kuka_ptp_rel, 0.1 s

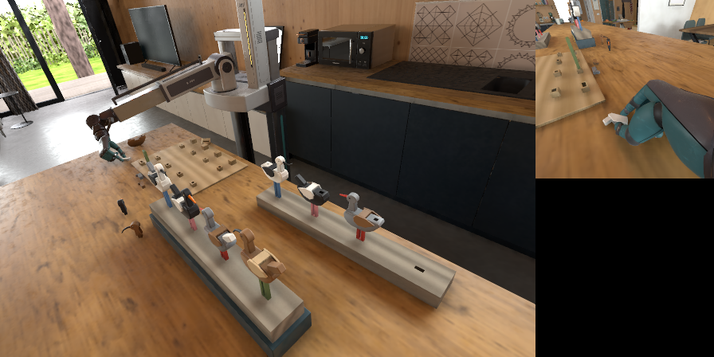R joints 19 79 232 52 -88 -47, 718 -45 935, -39 51 -77, 80 60 -1, 0, tips 15 35 122, 16 62 122, 7 34 81, -8 30 73, -18 31 65. Torso joints 709. Base. Camera 1147 1346 1541, -59 -59 -54, -65 75 -11

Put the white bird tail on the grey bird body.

PTP_REL {A1 0.01, A2 0.04, A3 0.2, A4 -0.01, A5 -0.05, A6 0.03}
